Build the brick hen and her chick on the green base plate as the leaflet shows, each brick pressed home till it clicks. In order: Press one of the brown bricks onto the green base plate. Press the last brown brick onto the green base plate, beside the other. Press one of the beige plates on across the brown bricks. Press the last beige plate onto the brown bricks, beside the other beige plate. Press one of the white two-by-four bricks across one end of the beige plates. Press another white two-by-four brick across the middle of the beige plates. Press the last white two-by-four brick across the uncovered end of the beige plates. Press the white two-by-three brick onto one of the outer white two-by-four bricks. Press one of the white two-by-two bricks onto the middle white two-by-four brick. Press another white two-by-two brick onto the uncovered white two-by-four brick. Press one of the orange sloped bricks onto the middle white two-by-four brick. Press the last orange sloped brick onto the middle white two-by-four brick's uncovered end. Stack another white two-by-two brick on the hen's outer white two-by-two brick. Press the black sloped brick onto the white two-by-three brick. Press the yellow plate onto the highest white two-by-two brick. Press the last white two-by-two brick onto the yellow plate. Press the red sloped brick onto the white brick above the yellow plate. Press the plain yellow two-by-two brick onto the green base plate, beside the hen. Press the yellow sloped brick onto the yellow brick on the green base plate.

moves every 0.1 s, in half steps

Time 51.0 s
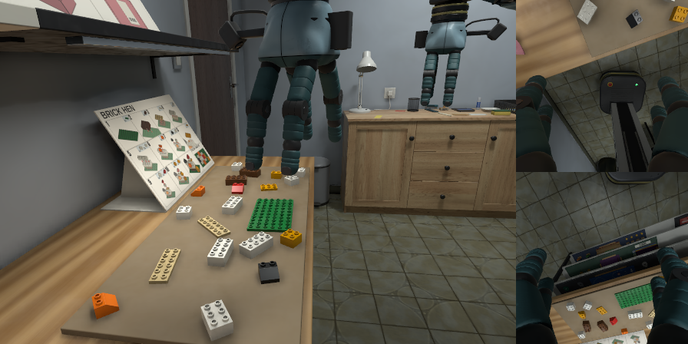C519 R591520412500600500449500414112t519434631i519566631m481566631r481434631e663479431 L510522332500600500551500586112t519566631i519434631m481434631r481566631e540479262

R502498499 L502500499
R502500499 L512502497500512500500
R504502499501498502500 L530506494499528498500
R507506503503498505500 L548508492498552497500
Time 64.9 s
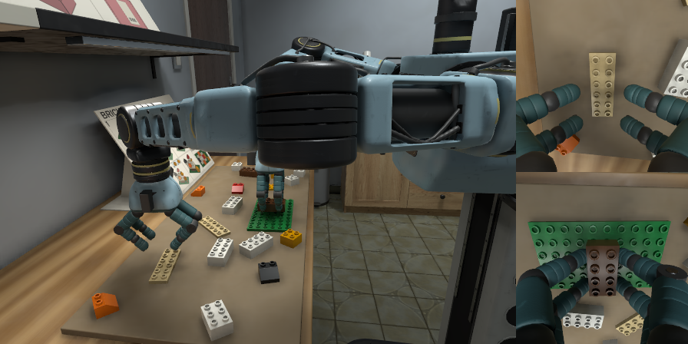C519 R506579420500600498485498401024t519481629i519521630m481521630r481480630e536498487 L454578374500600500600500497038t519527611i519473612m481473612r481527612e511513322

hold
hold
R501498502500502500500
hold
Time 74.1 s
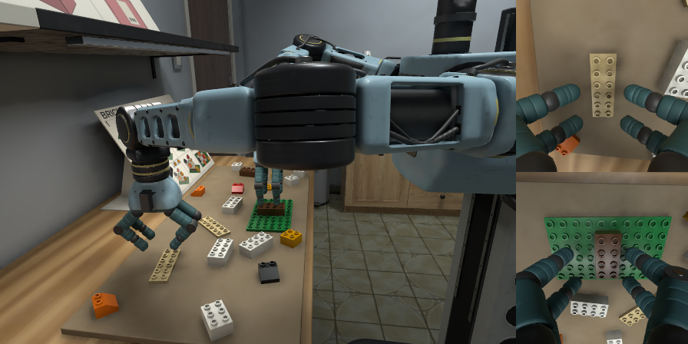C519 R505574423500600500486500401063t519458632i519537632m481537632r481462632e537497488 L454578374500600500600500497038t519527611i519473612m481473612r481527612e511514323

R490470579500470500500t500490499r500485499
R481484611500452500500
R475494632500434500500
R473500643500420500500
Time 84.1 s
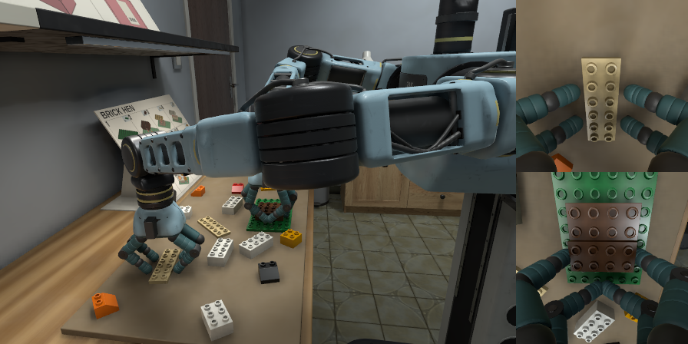C519 R503582408497600506599503486056t519465628i519537630m481505624r481496623e531505473 L455589373500600500600500497038t519527612i519473612m481473611r481527611e511518323

R501522502 L501508502t500502501
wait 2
R501522502
R501524502
Lt500503501m500499501r500503502
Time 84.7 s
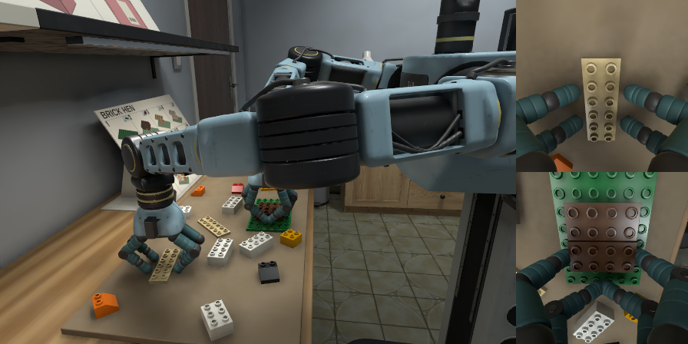C519 R503582408498600505599503486056t519464628i519536630m481505624r481496623e531505473 L455589373500600500600500497038t519527612i519473612m481473612r481527611e510519323

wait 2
R500508500499500503500
R500492500501500502500
R500484500
R500480500
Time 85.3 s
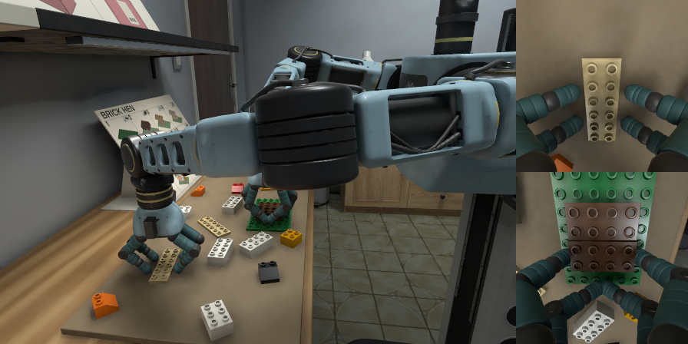C519 R503581408498600506599503486056t519465628i519537630m481505624r481496623e531505472 L455589373500600500600500497038t519527612i519473612m481473611r481527612e511519323

R501484502 Lm500498501
hold
hold
hold
R501504502 L503506501t500502501
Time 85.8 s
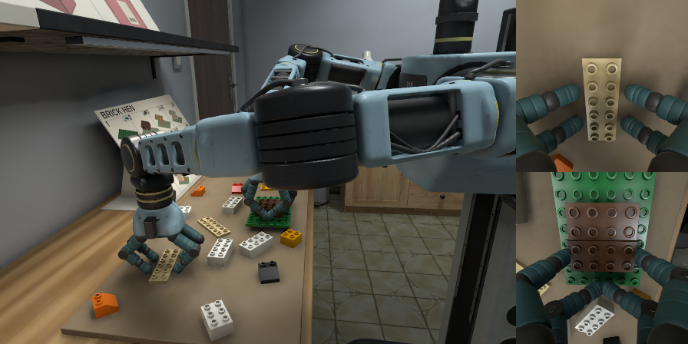C519 R503579408497600506599503486056t519465628i519537630m481505624r481496623e531504473 L455589373500600500600500497038t519527612i519473612m481473612r481527612e511519323

R503508501 L503504501i500498501
R503512501 Lm500497501
R503512501 Li500498500r500503501
R501510502
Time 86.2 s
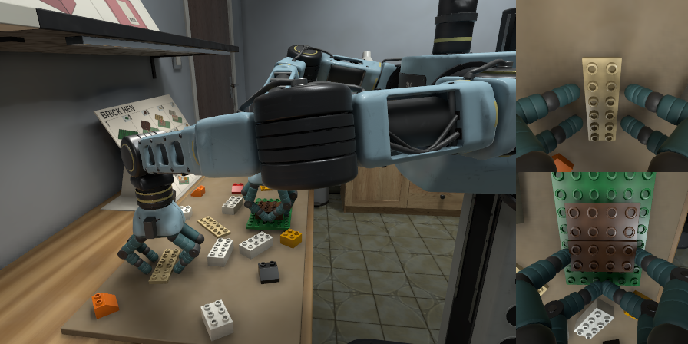C519 R503581408498600506599503486056t519465628i519537630m481505624r481496623e531504473 L455589373500600500600500497039t519528612i519473612m481473612r481527612e511518323

R501506502
Li500499500
Li500500499
Lt500501500i500500499
Li500501500
Li500500501
Rt499540486i500444471m500474479r500526479
R501502502t500515498i500478496m500490494r500510494
Rt500499500i500501500m500501500r500499500 L503504501500498500500m500498500
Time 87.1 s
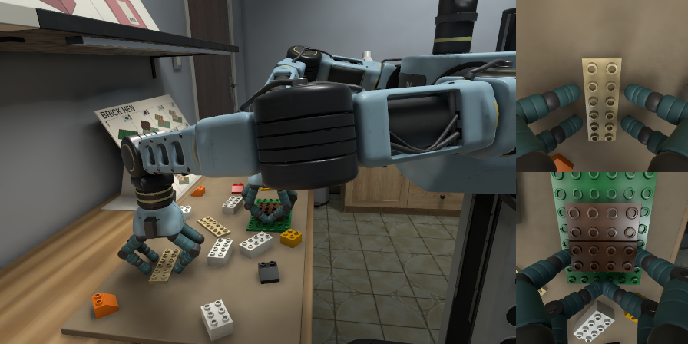C519 R503582408498600506599503486057t519465629i519538630m481505624r481495623e531505473 L455589373500600500600500497038t519527612i519473612m481473612r481527612e511518323

Rt501496500i500503500m500503501r500497501 Li500499500
Rt500495500i500504500m500504501r500496501
R501498502t500486501i500512500m500529506r500471506
R501496502t499488502i500514500m500532506r500468506
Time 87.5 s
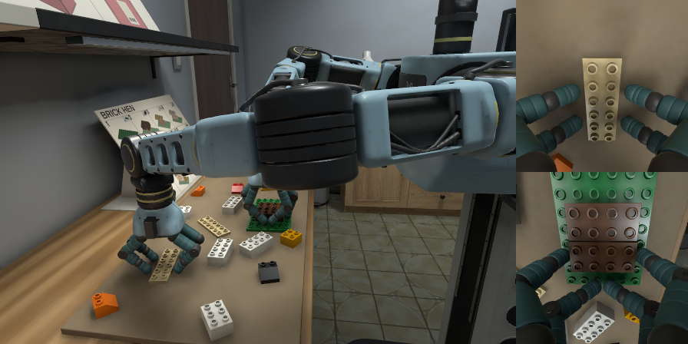C519 R503582408498600506599503486069t519458629i519543630m481512626r481488626e531505473 L455589373500600500600500497039t519527612i519473612m481473612r481527612e511518323

R503486501t499495502i500507501m500529505r500470505
R503478501t500504502i500498501m500520502r500482502
R503472501t500506501i500493501
R501472502i500494500m500505500r500495500
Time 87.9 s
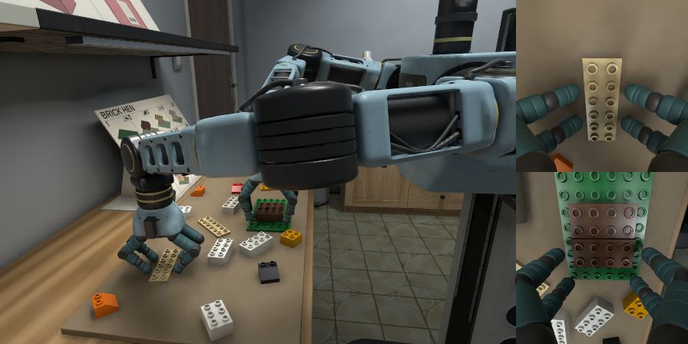C519 R503579408497600506599503486077t519455631i519548631m481542631r481459631e532503473 L455589373500600500600500497039t519527612i519473612m481473612r481527612e511518323

R503480501 Lm500499500
Rr500498500
hold
hold
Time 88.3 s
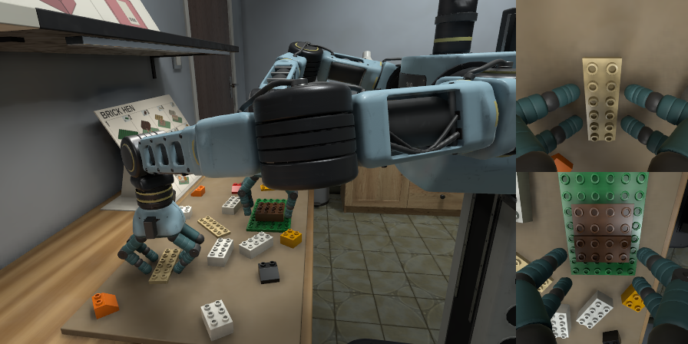C519 R503576408498600506599503486072t519456631i519544631m481544631r481456631e532502474 L455589373500600500600500497039t519527612i519473612m481473612r481527612e511518323

R501498504500482500500t500505500i500494500m500494500r500506500
R501498509499460498500t500511500i500488500m500488500r500512500
R502498511499434498500t500511500i500488500m500488500r500512500 Lt500501500
R503498512496416498500t500512500i500488500m500488500r500512500 Lr500502501
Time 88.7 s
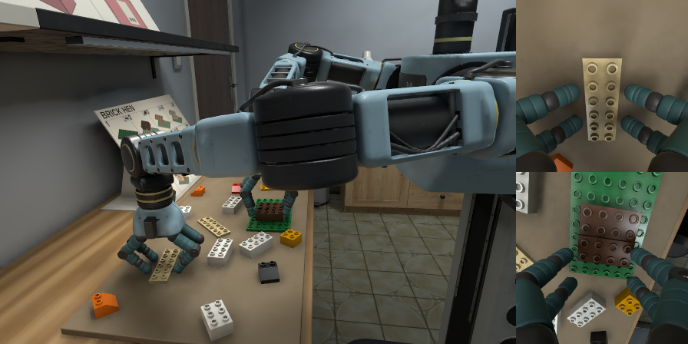C519 R503576409497600505600503506055t519465631i519535631m481535631r481465631e532503475 L455589373500600500600500497039t519527612i519473612m481473612r481527612e511518323

R503498512496396498500t500512500i500488500m500488500r500512500
R503498512498386497500t500512500i500488500m500488500r500512500 Lt500500499
R503498512498380497500t500513500i500488500m500488500r500512500
R503496512499384496500t500513500i500487500m500488500r500512500
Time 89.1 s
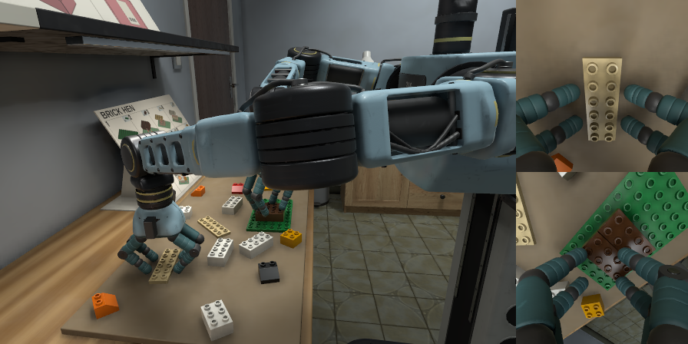C519 R504576410497600501575501566028t519479631i519523631m481522631r481478631e532505480 L455589373500600500600500498038t519527611i519473612m481473612r481527612e511518323

R503496512499396496500t500509500m500491500r500509500 Lt500501500
R502498511499412496500t500512495i500482493m500482493r500518493 Lt500501501
R504498509501432497500t500503500i500495500m500495500r500505500e502502506
R503498508501450497500t500512495i500483492m500483492r500517492
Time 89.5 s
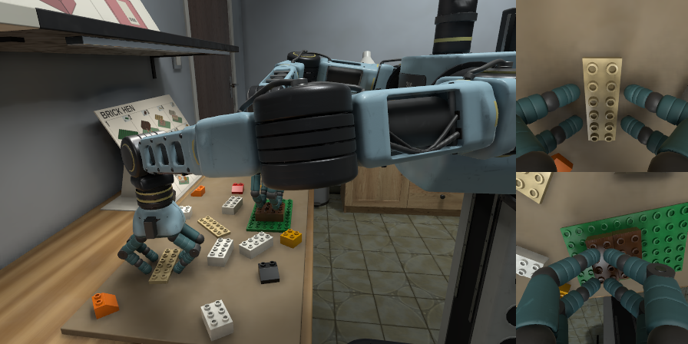C519 R504575412500600500528500596000t519492629i519508628m481508628r481492628e532507482 L455589373500600500600500498038t519527611i519473612m481473612r481527612e511518323

R502500506500470500500t500520488i500472481m500472481r500528481
R501500504500486500500t500503499i500496499m500496499r500504499
R501502502t500495502i500506503m500506503r500495503
R503502501t500494503i500507503r500494503
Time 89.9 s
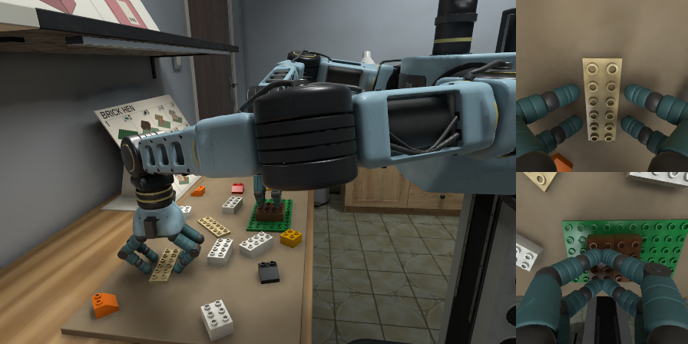C519 R504575413500600500515500599000t519493629i519506629m481507629r481493629e533507482 L455589373500600500600500498038t519527612i519473612m481473612r481527612e511519323

R503502501
R503502501i500503501
R501504502
Rt500501500i500500501r500500501
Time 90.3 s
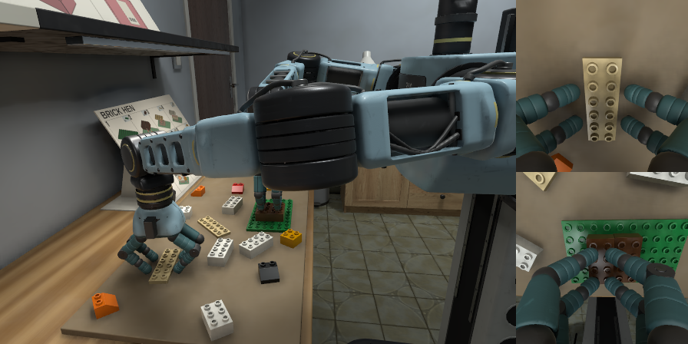C519 R504576413500600500515500599007t519489631i519511631m481511631r481489631e533507482 L455589373500600500600500498038t519527612i519473612m481473612r481527612e511519323

hold
R501504502i500499500
hold
R501506502
hold
R501508502
R501510502
R503512501t500499500
R501516502m500499500
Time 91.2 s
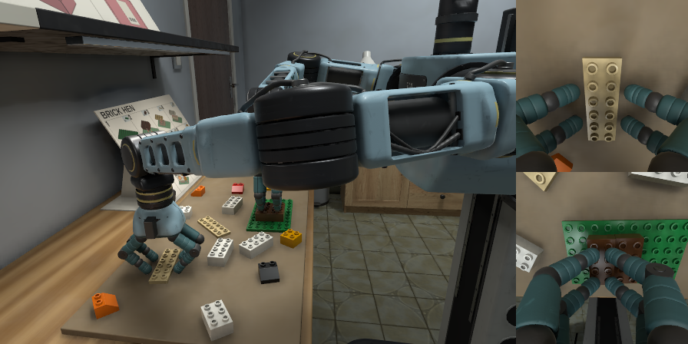C519 R504576413500600500515500599005t519490631i519511631m481511631r481490631e533507482 L455589373500600500600500498038t519527612i519473612m481473612r481527612e511519323

R501520502
R501522502
R502524503 Li500500499
Rm500499500
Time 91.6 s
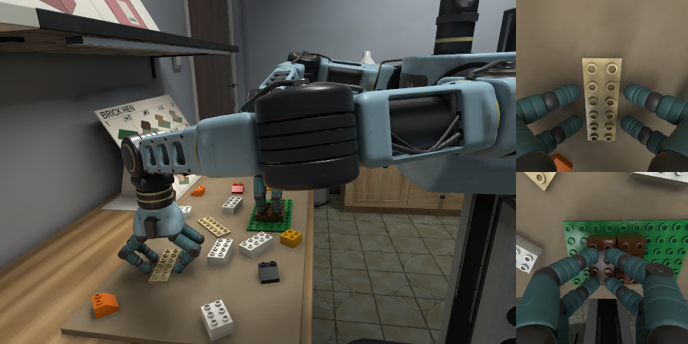C519 R504577412500600499515501599006t519490631i519511631m481511631r481489631e532508482 L455589373500600500600500498038t519527611i519473611m481473612r481527611e511519323

Ri500498500m500498500r500501500 Li500500499
Rt500504498i500492497m500492497r500507497 Li500500501
Rt500508497i500486494m500485494r500514494 Li500499501
Rt500512495i500480490m500480490r500519491
R501522502t500514493i500475486m500475486r500521488
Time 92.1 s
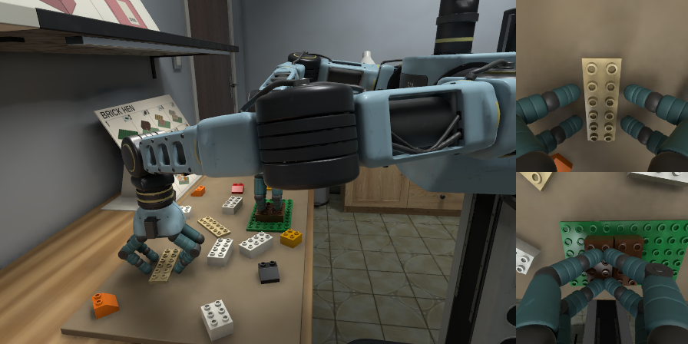C519 R504578413500600500515500599000t519495628i519507629m481508629r481496628e532508482 L455589373500600500600500498038t519527611i519473611m481473612r481527611e511519323

R501522497t500509495i500480489m500479489r500516491
R501522494t500494503i500504503m500503502r500493504 Lt500501500
R500522493
Ri500505503
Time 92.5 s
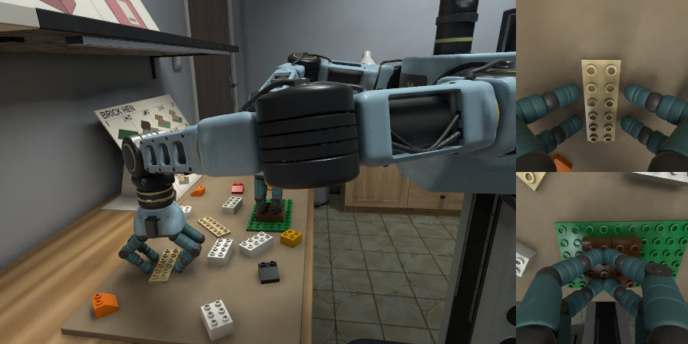C519 R504578414500600501516499599000t519495628i519508629m481508629r481496628e532508482 L455589373500600500600500498038t519527611i519473612m481473612r481527611e511519323

R499500498500500500500t500494503i500505503m500503503r500493503 L499502498
Rt500493504m500504503r500492504
Rt500492504i500505503r500491504
Rt500492503r500491503 Lm500499500
Rt500491503m500503501r500490503 Lm500499500
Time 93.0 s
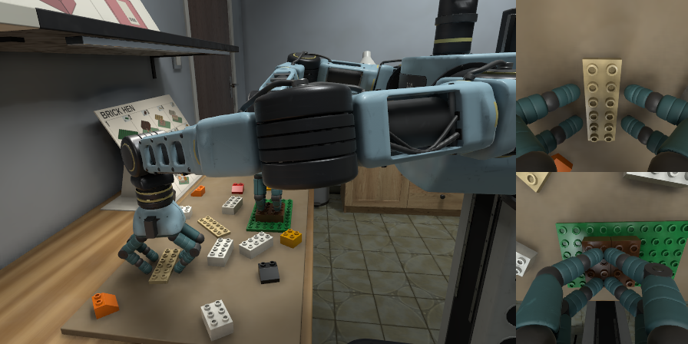C519 R504578414500600501516499599000t519493630i519510631m481510631r481493630e533508482 L455589373500600500600500498038t519527611i519473612m481473612r481528612e511519323

Rt500490503r500489503 Lt500499499i500501499m500501499r500500499
Rt500490503 Lt500497498i500503498m500503498r500498498
Rt500489503r500488503 Lr500497498
Ri500505502r500488504 L502500499t500497498i500503498m500503498r500497498
Rt500488504r500488504 Lt500496499i500503499m500503499r500496499
Rt500488504r500488504 L502498499t500495499i500504499m500504499
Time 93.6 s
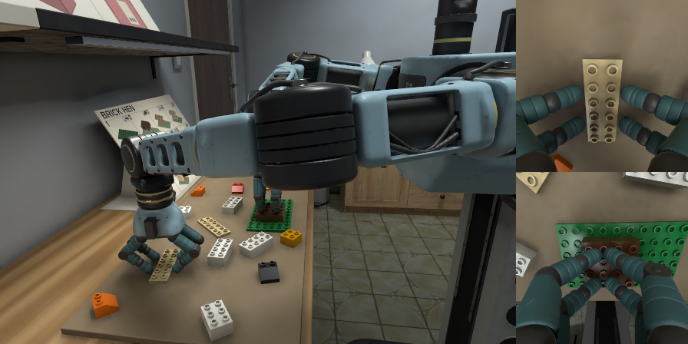C519 R504578414500600501516499599002t519492630i519510631m481511631r481492630e533508483 L455589373500600500600500498031t519523609i519476609m481476609r481524610e511519323

Rt500488504i500505501r500488504 Lt500495500i500505500m500505500r500496500
Rt500487504i500506501r500487504 Lt500495501i500505500m500505500r500495500
Lt500500501i500505500m500505500r500495500
Rt500486504r500487504 L502502499t500501500i500499500m500499500r500495500
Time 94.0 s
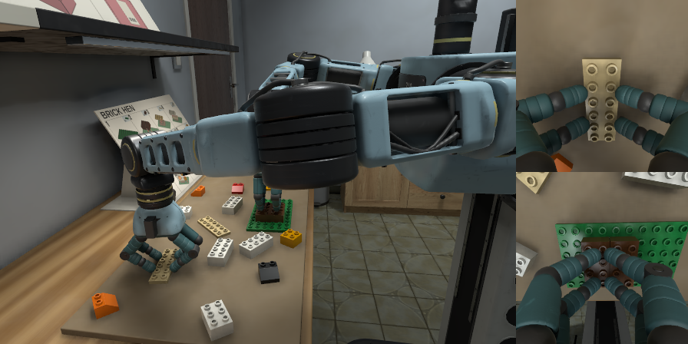C519 R504577414499600501516499599003t518491630i519510631m481510631r481491630e533508483 L455589373500600500600500498023t519519610i519480610m481480609r481520610e511519323

Rr500487504 Lt500498499i500502499m500502499r500499499
Rt500486504r500486504 Lt500496497i500504497m500504497r500497497
Ri500506502 Lt500496498r500497497
Rt500485504
Rr500486504
Rr500485504
Rt500484504
hold
Rt500482504i500509502m500505500r500483504
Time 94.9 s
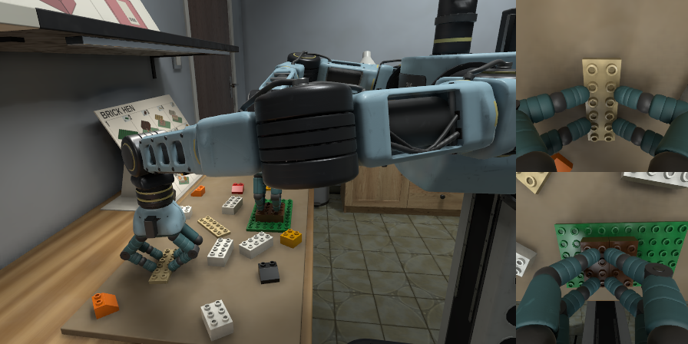C519 R504577414499600501516499599003t518491631i519510631m481510631r481490631e533508483 L455589373500600500600500498020t519518608i519481608m481482608r481518608e511519323

R503504493t500468502i500523501m500519500r500469502 L501504497
R504496492499498498500t500458498i500533499m500529498r500459499
R503482493496496498500t500456498i500537499m500532499r500456498 L501494494
R500466500t500473496i500515499m500515499r500473496 L502480496
